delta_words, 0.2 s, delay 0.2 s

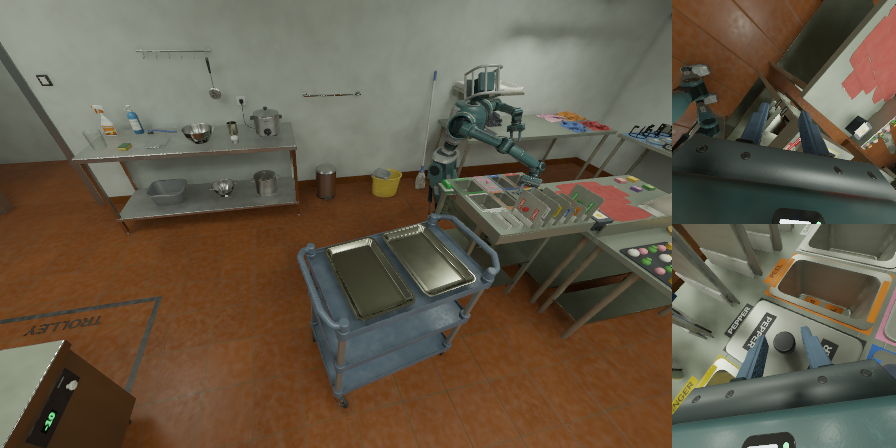R 1250 934 1448, -47 65 -60, -79 0 62, 47. L 1438 808 2028, 24 93 -28, 61 -37 -70, 42. Base. Camera 1882, 2 64 76, 100 -3 0

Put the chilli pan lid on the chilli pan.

R left 12 up 35 away 11 tipaway 1 tipright 5 B500500500
